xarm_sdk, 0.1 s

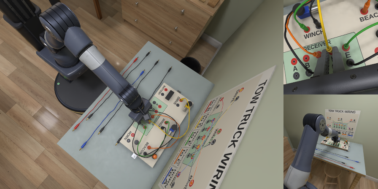R 709 -35 68, 56 0 -83, 0 -100 0, 10. Base. Camera 708 -175 831, -13 29 -95, 80 59 7
arm.set_servo_cartesian([709.4, -35.0, 67.9, -180.0, -34.2, -0.2])
arm.set_gripper_position(79)
base.move(0.0, 0.0, 0.0)

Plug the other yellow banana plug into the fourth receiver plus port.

arm.set_servo_cartesian([709.1, -34.8, 67.5, -180.0, -34.2, -0.2])
arm.set_gripper_position(4)
